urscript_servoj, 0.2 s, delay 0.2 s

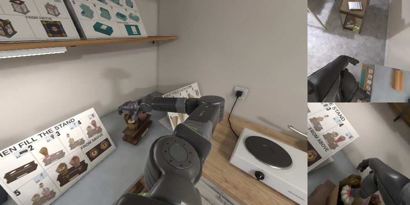R joints 101 118 -113 106 65 -20 6, 331 -631 183, 35 -23 -91, 92 -9 38, 63, tips 15 8 125, 24 85 125, 6 85 125, -10 41 66, -22 39 60. L joints 87 97 -68 122 89 -84 133, 368 412 321, 50 -56 -66, -3 -77 64, 96, tips 15 12 123, 23 -104 125, 7 -106 126, -10 -41 66, -21 -39 60. Torso joints 387. Base. Head -76 31. Camera 10 -87 652, 20 -83 -52, -97 -24 0
servoj([1.7603, 2.0559, -1.9675, 1.8525, 1.1397, -0.3457, 0.1052]) # right
rq_move(89) # right
set_thumb([0.015, 0.008, 0.125]) # right
set_index([0.024, 0.085, 0.125]) # right
set_middle([0.006, 0.085, 0.125]) # right
set_ring([-0.010, 0.041, 0.066]) # right
set_little([-0.022, 0.039, 0.060]) # right
servoj([1.5162, 1.6925, -1.1935, 2.1362, 1.5526, -1.4631, 2.3289]) # left
rq_move(0) # left
set_thumb([0.015, 0.012, 0.123]) # left
set_index([0.023, -0.104, 0.125]) # left
set_middle([0.007, -0.106, 0.126]) # left
set_ring([-0.010, -0.041, 0.066]) # left
set_little([-0.021, -0.039, 0.060]) # left
set_torso([0.387])
set_base([0.000, 0.000, 0.0000])
set_head([-1.3304, 0.5480])

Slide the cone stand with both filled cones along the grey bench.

servoj([1.6981, 2.0696, -1.8031, 1.8853, 1.2520, -0.4390, 0.0429]) # right
set_thumb([0.016, 0.007, 0.125]) # right
set_middle([0.006, 0.086, 0.125]) # right
set_little([-0.021, 0.039, 0.059]) # right
servoj([1.5164, 1.6933, -1.1935, 2.1368, 1.5530, -1.4630, 2.3286]) # left
set_index([0.024, -0.106, 0.124]) # left
set_middle([0.007, -0.107, 0.126]) # left
set_base([0.000, 0.000, -0.0003])
